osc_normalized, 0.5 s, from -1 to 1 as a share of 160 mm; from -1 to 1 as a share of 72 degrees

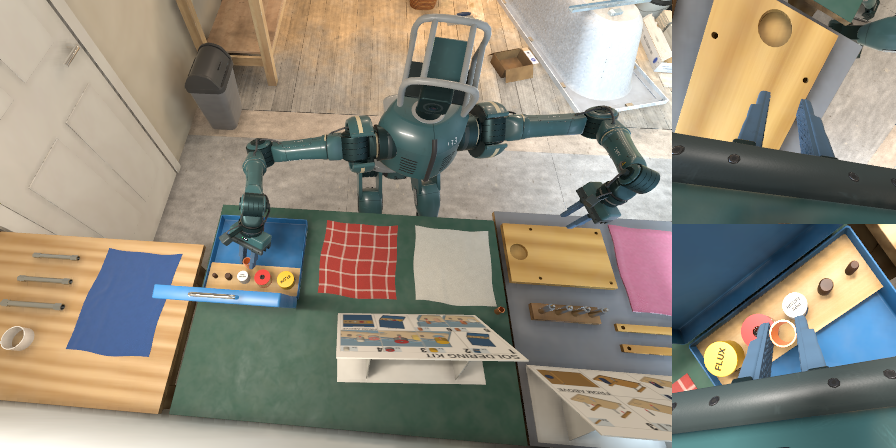R 374 -599 954, 41 -29 -86, -58 -82 0, 24. L 386 374 991, 1 -26 -96, -100 -2 -1, 30. Base. Camera 756 -372 1899, -45 5 -89, 13 99 -1

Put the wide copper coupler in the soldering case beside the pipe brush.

[-0.123, -0.436, -0.163, 0.001, -0.001, -0.016, 0.68, 0.000, 0.000, 0.000, 0.000, 0.000, 0.000, 0.46, 0.000, 0.000, 0.000]
